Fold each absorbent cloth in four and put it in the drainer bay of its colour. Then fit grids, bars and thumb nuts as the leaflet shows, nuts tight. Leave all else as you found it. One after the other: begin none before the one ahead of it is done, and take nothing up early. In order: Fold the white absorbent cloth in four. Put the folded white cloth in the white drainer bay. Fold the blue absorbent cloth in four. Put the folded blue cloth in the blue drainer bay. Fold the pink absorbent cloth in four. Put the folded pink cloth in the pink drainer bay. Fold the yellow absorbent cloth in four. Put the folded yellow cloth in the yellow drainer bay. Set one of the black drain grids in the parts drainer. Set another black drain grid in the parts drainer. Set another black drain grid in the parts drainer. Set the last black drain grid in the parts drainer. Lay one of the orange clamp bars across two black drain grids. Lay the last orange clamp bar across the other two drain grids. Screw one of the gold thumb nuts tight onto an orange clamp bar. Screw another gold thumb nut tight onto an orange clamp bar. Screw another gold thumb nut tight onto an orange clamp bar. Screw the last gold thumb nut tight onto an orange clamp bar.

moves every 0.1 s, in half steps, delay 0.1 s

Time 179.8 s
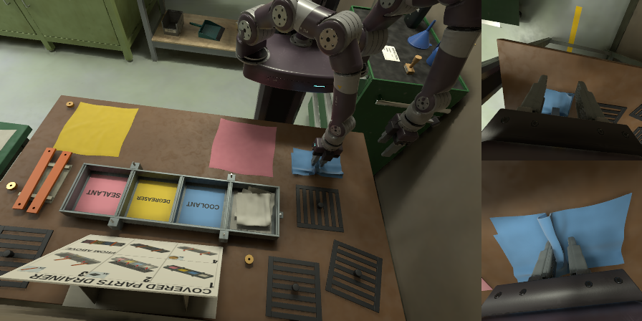C557 R594704378500600500600500490023e571585404 L645670375500600500490500400049e632552408

hold
hold
R498502502500500500492
hold
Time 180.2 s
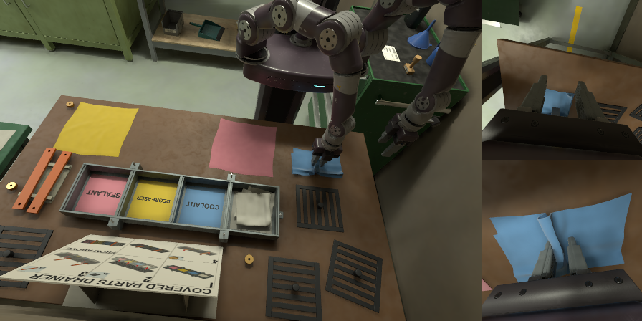C557 R594704378500600500600500490016e571585404 L645670375500600500490500400049e632552408

hold
hold
R498502502500500500492
hold
hold
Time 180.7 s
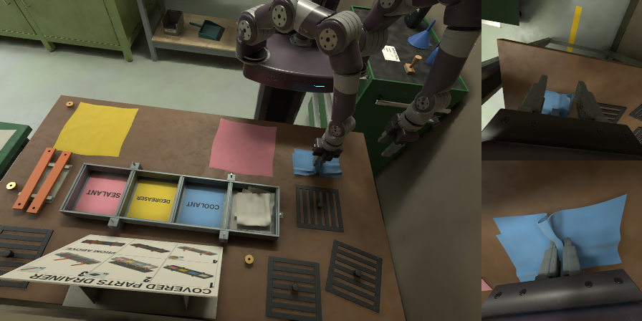C557 R594703378500600500600500490011e571585403 L645670375500600500490500400049e632552408

hold
R498504502500500500494
R498504502500500500494
R498504502500500500495
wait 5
R498496502
